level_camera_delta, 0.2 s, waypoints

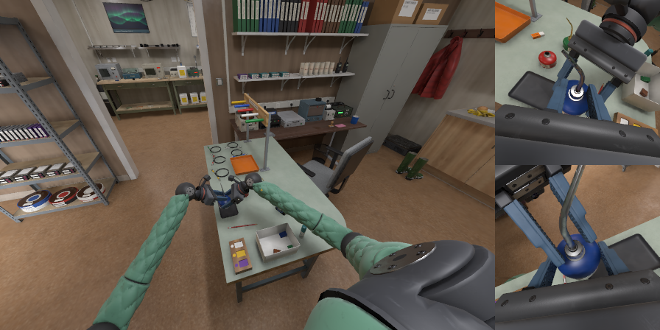R -125 705 608, -74 67 -5, -7 0 100, 69. L -128 664 608, 71 57 41, 50 0 -86, 33. Camera 857, 0 60 80, 100 0 0

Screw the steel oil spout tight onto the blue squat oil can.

R500500500500520500490 L500501500501480500500
